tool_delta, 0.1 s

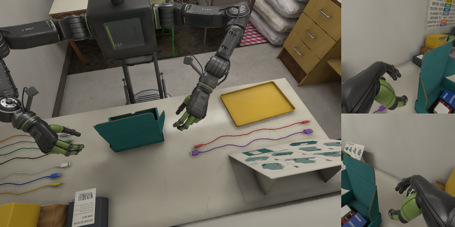R -356 547 230, 59 80 13, 46 -20 -86, 50, tips 15 14 124, 23 79 125, 7 79 125, -10 40 66, -21 39 59. L 1 544 311, -59 79 -13, 6 21 98, 50, tips 15 -14 124, 23 -79 126, 6 -79 125, -10 -40 66, -21 -39 60. Base. Camera 755, -4 85 52, 100 5 0

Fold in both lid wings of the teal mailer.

R496498504499510515499t500500500i500500500m500500500r500500500l500500500 L496502505502510485500t500499500i500500500m500500500r500500500l500500500 B500500500
